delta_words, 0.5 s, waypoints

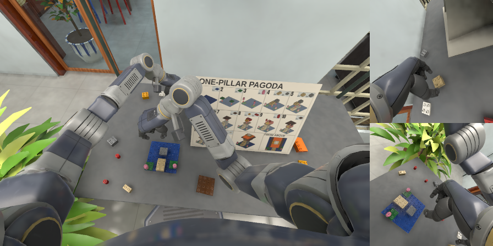R -107 501 240, 1 100 0, -100 1 -9, 23, tips 15 20 124, 15 73 125, 6 43 74, -10 40 66, -22 39 59. L -45 593 503, 0 100 0, -95 0 -31, 30, tips 14 -15 124, 15 -78 126, 6 -43 74, -10 -40 66, -22 -39 59. Base. Camera 644, 0 86 51, 100 0 0

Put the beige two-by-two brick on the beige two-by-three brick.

R right 0 open 1t499500500i500500500m500500500r500500500l500500500 L right 1 down 26 away 1 ccw 1 close 13t500492500i500512500m500500500r500500500l500500500 B500500500
